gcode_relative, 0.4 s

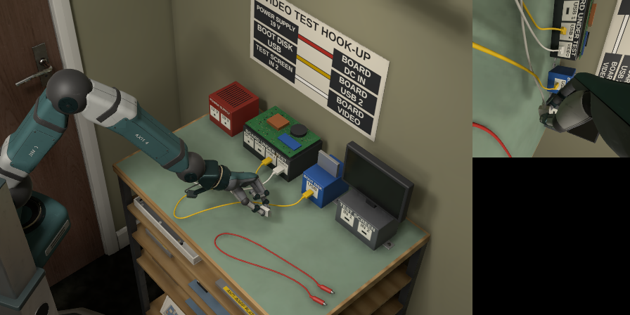R 312 -574 68, -25 -73 -64, 95 -30 -4, 0, tips 15 36 124, 16 57 125, 7 44 64. Base. Camera -802 -910 1382, 67 25 -70, 34 -94 0

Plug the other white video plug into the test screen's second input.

G91 G1 X-5.8 Y-62.7 Z4.6 A-4.9 B24.8 C14.0 S0.0
